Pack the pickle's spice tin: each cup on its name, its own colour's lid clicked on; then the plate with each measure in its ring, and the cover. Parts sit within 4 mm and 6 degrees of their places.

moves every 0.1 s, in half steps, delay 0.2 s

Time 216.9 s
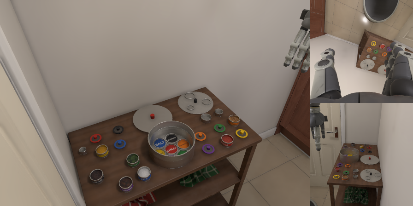C541 R639612449500600500427500432152t500408676i530590678m500590678r470590678e653511357

hold
B500500502
B500500509
B500500518
B500500528
R497500500 B500500536
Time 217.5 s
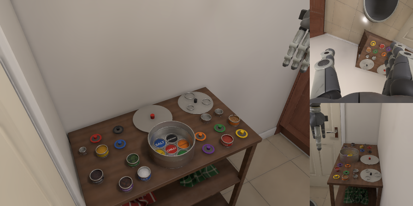C541 R635612449500600500429500430152t500408676i530590678m500590678r470590678e652511357

B500500543
B500500550
R499500498 B500500558
B500500564
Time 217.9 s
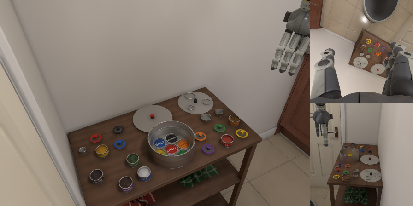C541 R619612445500600500438500421152t500408676i530590678m500590678r470590678e648511356

B500500568
B500500572
B500500576
B500500579
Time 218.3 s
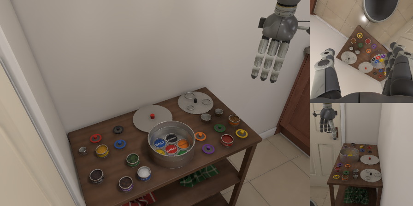C541 R590612433500600500459500409152t500408676i530590678m500590678r470590678e640511354

B500500580
B500500580
B500500580
B500500579
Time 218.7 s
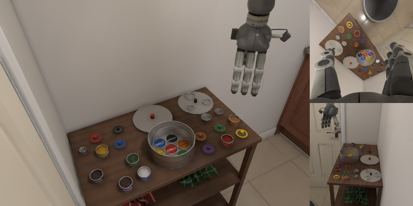C541 R567612417500600500479500402152t500408676i530590678m500590678r470590678e632511350

B500500576
B500500572
B500500568
B500500562
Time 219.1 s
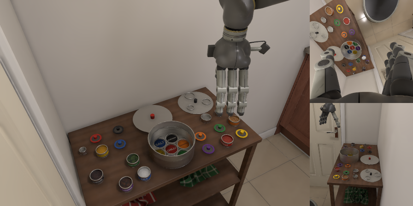C541 R547612394500600500503500400152t500408676i530590678m500590678r470590678e626511344

B500500556
B500500549
B500500542
B500500534
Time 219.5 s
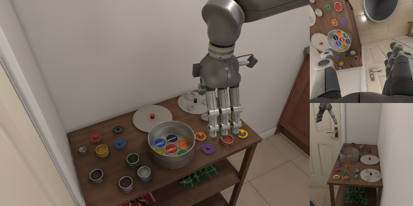C541 R535612372500600500522500402152t500408676i530590678m500590678r470590678e622511339

B500500526
R501500503 B500500517
B500500508
B502500498
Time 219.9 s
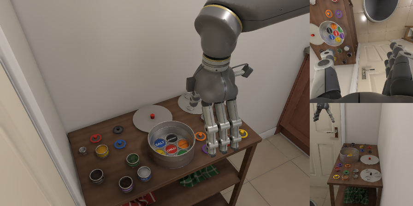C541 R531612364500600500529500404152t500408676i530590678m500590678r470590678e621511336

B507500487
B513500476
R497500501 B520499466
B525499456
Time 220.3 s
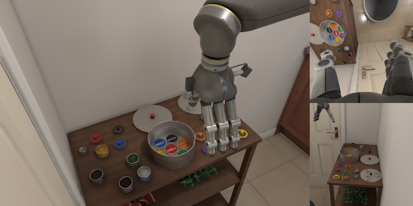C541 R531612368500600500525500403152t500408676i530590678m500590678r470590678e619511337

B530499448
R499500502 B535498440
B539498433
B541497429
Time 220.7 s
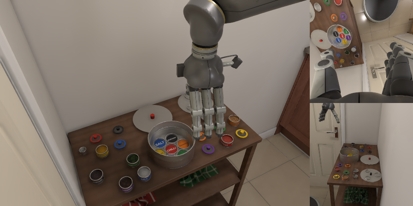C541 R527612387500600500507500400152t500408676i530590678m500590678r470590678e609511339

B543497425
R502500502 B545497423
B545497424
B544497424
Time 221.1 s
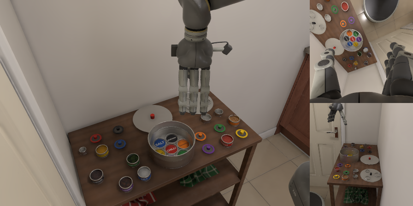C541 R526612408500600500487500401152t500408676i530590678m500590678r470590678e596511345

B543497426
B540497430
B537497436
B533498444
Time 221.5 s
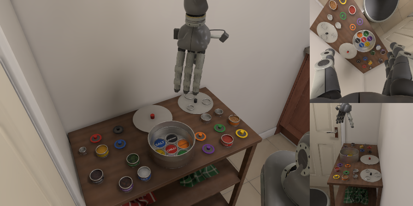C541 R530612431500600500464500407152t500408676i530590678m500590678r470590678e584511355

B528498453
R499500498 B523498461
B518499471
B511499482
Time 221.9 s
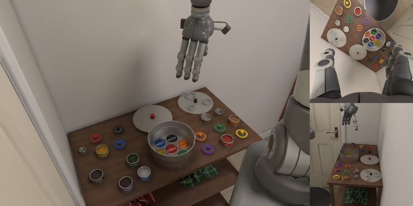C541 R537612447500600500449500414152t500408676i530590678m500590678r470590678e578511362

B505499491
R500498496
hold
hold
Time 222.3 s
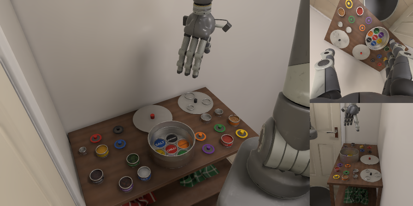C541 R538612449500600500448500415152t500408676i530590678m500590678r470590678e576511364

hold
B500500500 E495502
E474508
E443519
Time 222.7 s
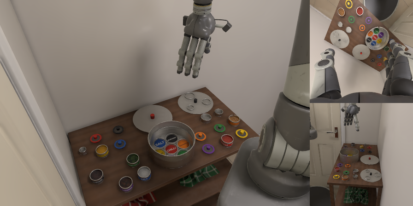C541 R538612449500600500448500415152t500408676i530590678m500590678r470590678e576511364

E410529
E386537
E379540
E389536
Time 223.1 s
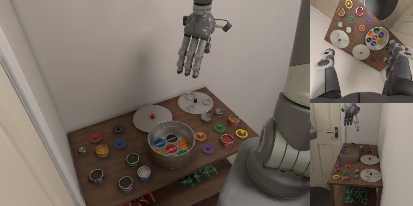C541 R537612449500600500448500415152t500408676i530590678m500590678r470590678e576511364

E416528
E450516
hold
hold
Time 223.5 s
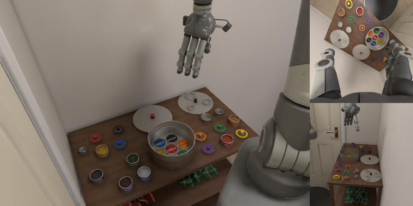C541 R537612449500600500448500415152t500408676i530590678m500590678r470590678e576511364

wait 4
Rr500501500
Rr500508497
Rr500517491
Rr500528483
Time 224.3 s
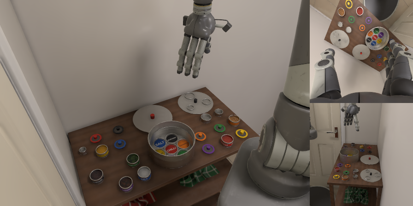C541 R537612449500600500448500415152t500408676i530590678m500590678r470593678e576511364

Rr500523485
Rr500517488
Rr500508493
hold
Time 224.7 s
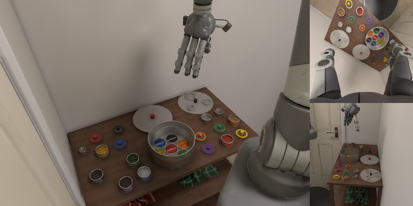C541 R537612449500600500448500415152t500407676i530590678m500590678r470618662e576511364

Rr500502498
R503502499t500506500i500494500m500494500
R513512498500504500500t500512500i500488500m500488500
R524526498500508500500t500511500i500489500m500489500
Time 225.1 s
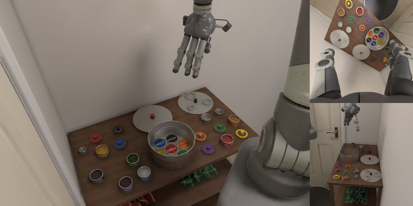C541 R538612449500600500448500415152t500408676i530590678m500590678r470624657e576511364

R533544497500510500500t500510499i500490499m500490499
R539556497500512500500t500508499i500490499m500490499
R546566497500514500500t500507500i500489500m500489500
R550572497500514500500t500506500i500488500m500488500
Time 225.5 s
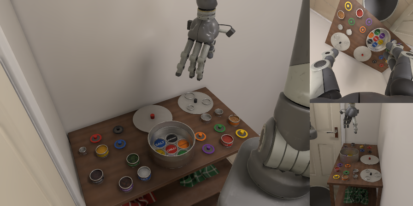C541 R543619449500600500442500418130t500421676i530575678m500575678r470624657e578511365

R548572496500514500500t500507500i500488500m500488500
R548572496502514501500t500508500i500488500m500488500
R548572496502514501500t500508499i500488500m500488500
R549572494500514500500t500509499i500488500m500488500
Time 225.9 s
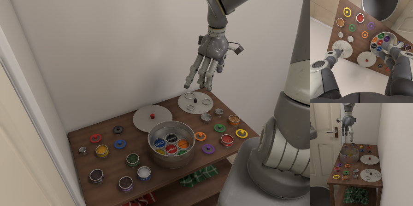C541 R554635448500600499434499425107t500429676i530560678m500560678r470624657e581513370

R548572496501514498500t500509500i500488500m500488500
R546574495501514498500t500510500i500488500m500488500
R546574495500514500500t500511500i500488500m500488500
R548572496502514501500t500511500i500488500m500488500e531524539
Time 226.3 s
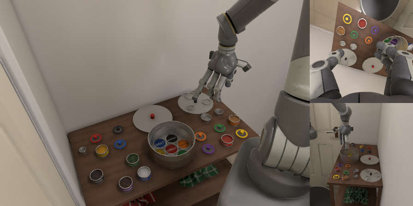C541 R565652447500600500426500433084t500439676i530546678m500546678r470624657e586517378

R548572496503514499500t500511500i500488500m500488500
R546572495500514500500t500512500i500488500m500488500
R546572495500514500500t500512500i500488500m500488500
R548572496503516499500t500512500i500495500m500495500
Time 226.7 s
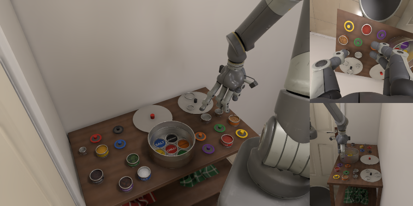C541 R576670446500600499418499443053t500453676i530530678m500530678r470624657e592523388

R548572496503516499500t500512500i500496500m500496500
R546568495500514500500t500512500i500498500m500498500
R544562497500512500500t500512500
R539556497501510498500t500504499i500496499m500496499r500500501
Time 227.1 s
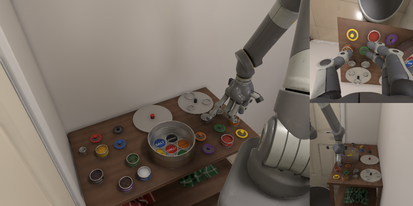C541 R587686445500600500412499453033t500466676i530523678m500523678r470624657e597531397

R533546497501510498500t500501500i500499500m500499500r500501500
R527536497501508498500t500503499i500498499m500498499
R520526497502506501500t500513496i500491497m500491497r500497503
R513518498502504501500t500504500i500501500m500501500r500500499
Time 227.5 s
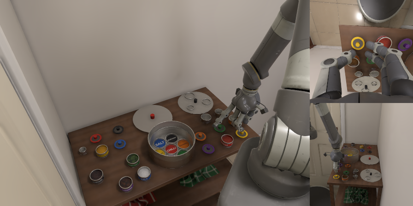C541 R595697444500600499409500459025t500472676i530520678m500520678r470624657e600538403

R507508498t500505499i500497500m500497500r500498502
Rt500498502i500505502m500505502r500502499
hold
R500500500i500504501m500504501
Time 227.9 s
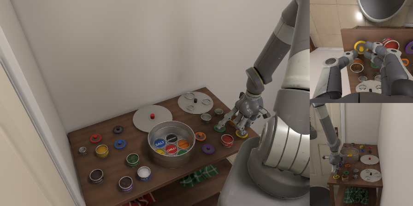C541 R596700444500600500408500461016t500478674i530517677m500517677r470624658e601540405

R500506500
R498522499
R498534499
R498532499
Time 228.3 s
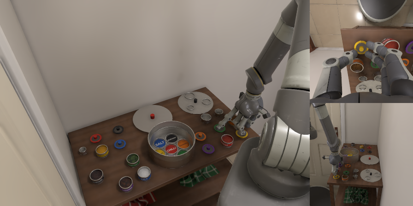C541 R596701444500600500408500461021t500476676i530521678m500521678r470624658e601541406

R500520500t500505500i500495500m500495500
R500510500
R500504500t500505500i500495500m500495500
Rt500505500i500495500m500495500
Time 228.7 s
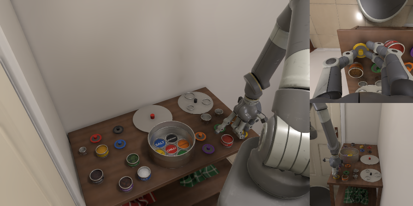C541 R596707444500600500408500461017t500478676i530519678m500519678r470624658e601545409

Rt500504499i500497499m500497499r500500499
Rt500508496i500494497m500492497r500497503
R500496500t500513494i500491496m500488495r500493506
R498478499i500493497r500492506
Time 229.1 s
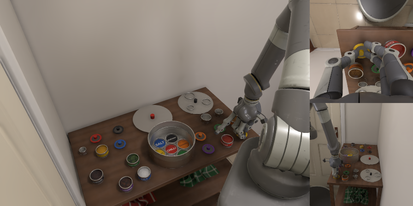C541 R596707444500600500408500461011t500482676i530513677m500517678r470621660e600545409

R486456497500498500500t500512495i500494498m500486495r500491507
R456436493500492500500t500511496r500493505
R425428490500486500500r500493505
R398436487502482501500m500485494r500496503
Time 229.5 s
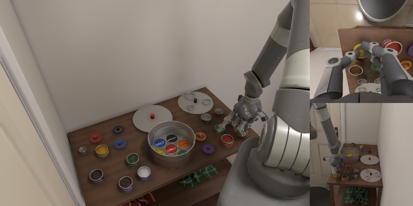C541 R592698443500600500409500459010t500484675i530505674m500518679r470612668e598538404

R385450484501480503500t500511496m500484494r500496502
R378462484501478503500r500499500
R376470485501476503500
R375476483501476503500
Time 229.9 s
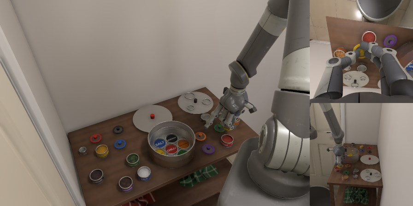C541 R568686440499600502416500445010t500484675i530505674m500518679r470604673e585529398

R373480482501476503500
R372482484502476505500
R374486485502476505500
R374490483501476503500
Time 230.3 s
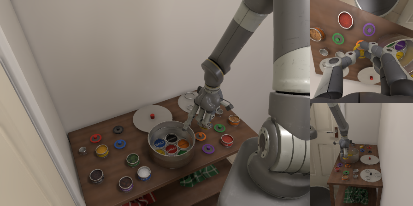C541 R543682437497600503426500432010t500485675i530504674m500518679r470602674e572526396

R372494484501478503500
R372496484501478504500
R372498484501476504500t500510496
R374502485501476504500
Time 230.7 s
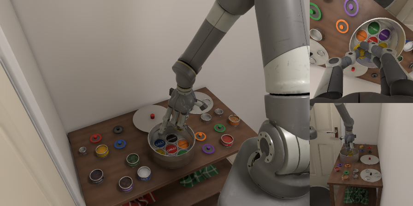C541 R511680433494600503441499419010t500485675i530504674m500518679r470602674e559529397

R373506482501476504500
R373508482502476505500
R374510485502476505500
R374514485501476504500
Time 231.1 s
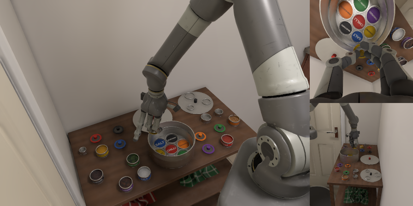C541 R486681429492600502455498410010t500484675i530504674m500518679r470602674e545536400

R374518485501478504500
R376524483502478505500
R383528483502478505500
R397532486501480504500
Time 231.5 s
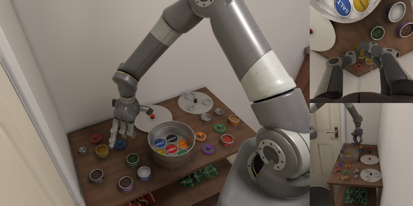C541 R455685425489599501474498403010t500484675i530504674m500518679r470602674e530547403

R416532491501484504500
R443528494501490504500
R463520497501494503500
R484510498501496503500
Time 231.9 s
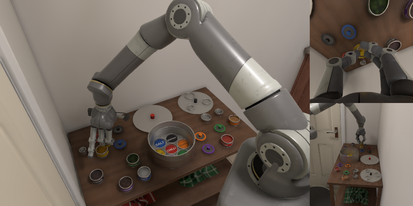C541 R437691423487599499486497401010t500484675i530504674m500518679r470602674e519560405

hold
hold
hold
R502508501t500509497i500500501
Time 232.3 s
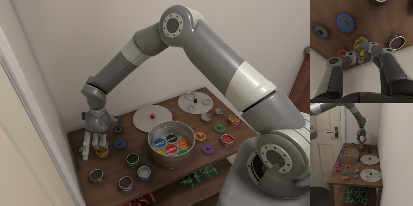C541 R433693422486599499488498401010t500484675i530504674m500518679r470602674e517562405

R503518499
R503522499
R501522498t500509497
R501516498t500507497i500501500m500486495
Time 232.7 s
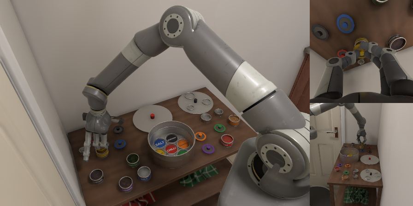C541 R434696422486599499488498401010t500484675i530505675m500518679r470602674e517564405

R502510501t500506498i500502501m500487495
R502504501501500498500t500505498i500503501m500488496
R503502499499500496500t500504499i500503501
R500502500500500489500m500489496
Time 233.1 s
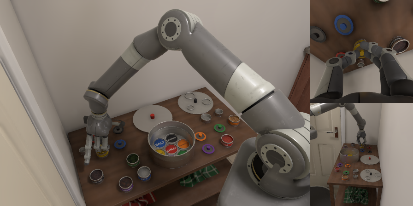C541 R434699422486599499488498401010t500484676i530506675m500518679r470602674e516565405

R497504501497500484500m500488496
R494506500497500484500m500490496
R494504500498500487500i500501501
R497502501499500491500t500505498i500502501m500491497
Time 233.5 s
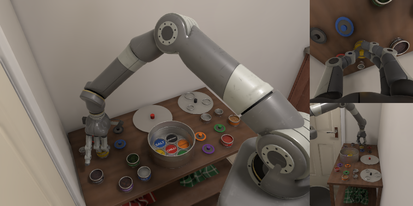C541 R434700422495600498488497401010t500482676i530508676m500516678r470602674e511569403

hold
Rt500504498m500492497r500507495
Rr500508495
hold
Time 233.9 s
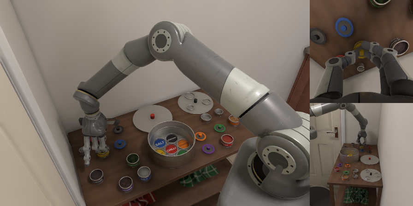C541 R433700422500600497488497401011t500483676i530510677m500517679r470602674e509571403

R500504500t500506498i500499499m500489496r500507495
R500514500t500511496i500495498m500486495
R500522500t500513495i500494497m500484494r500503498
R500524500r500503498
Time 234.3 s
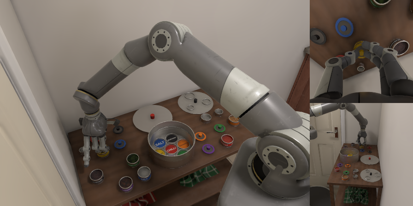C541 R433701422500600498488498401010t500483676i530508676m500517678r470605672e509571403

Rt500514495m500486495
Rt500513495
hold
R501516496
R503492497
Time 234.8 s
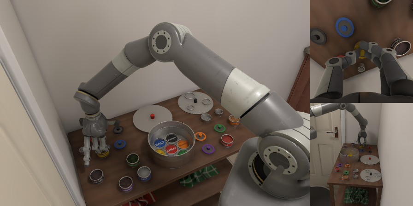C541 R433701423499600498488498401010t500485675i530504674m500519678r470605672e509572403

R510462497500498500500
R539436497499490502500
R574424495499484504500
R600432493499478504500
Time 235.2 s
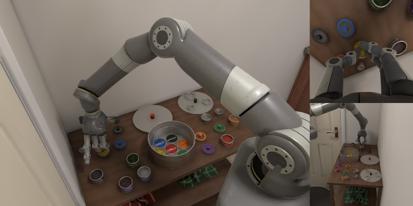C541 R439692422499600498493498400010t500486675i530504674m500519679r470605672e513564403

R613440494499474504500
R619450494496472505500
R622456493496472505500e611438506
R624464493497472503500
